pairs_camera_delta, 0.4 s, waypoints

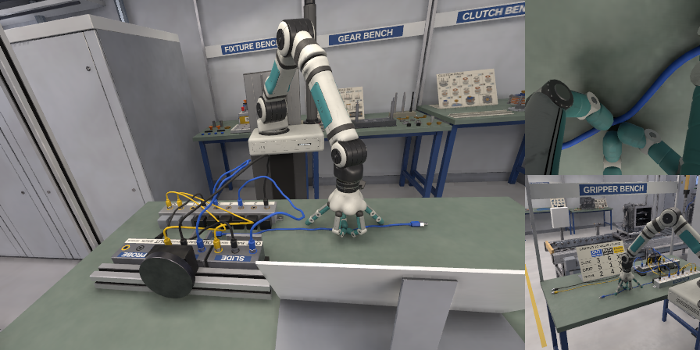R 251 171 718, 11 91 41, -13 42 -90, 10, tips 0 -13 129, 109 -36 133, 8 10 129, -8 11 129, -109 -36 133. Base. Camera 473, -11 -91 -41

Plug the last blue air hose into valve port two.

position x=+0 y=+1 z=+1 rotation rx=-0.1 ry=+0.1 rz=+0.0 grip=-8 thumb thumb_x=+0 thumb_y=+4 thumb_z=-1 index index_x=-8 index_y=+2 index_z=+6 middle middle_x=-2 middle_y=-2 middle_z=-1 ring ring_x=+2 ring_y=-3 ring_z=-1 little little_x=+9 little_y=+3 little_z=+7 | base forward=+0 left=+0 turn_left=+0.0
